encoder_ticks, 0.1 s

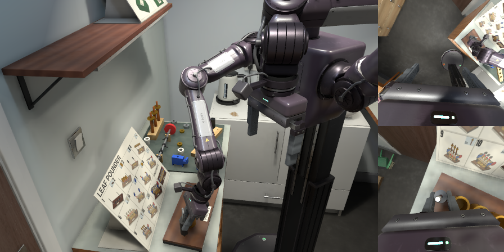R joints 80 -5 -126 72 -54 -26 2, 521 20 91, 44 -9 -89, -21 -98 0, 28. L joints -11 146 29 101 -83 55 126, 432 300 574, 0 0 -100, 0 -100 0, 110. Torso joints 944. Base. Camera 796 682 930, -36 -77 -52, -89 45 -4
2959,1996,618,2865,1428,1748,2070,28,1918,3713,2380,3199,1102,2672,3482,110,944,0,0,2048

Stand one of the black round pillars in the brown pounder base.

2931,1994,617,2838,1444,1737,2048,25,1919,3713,2380,3199,1102,2672,3481,110,944,0,0,2048
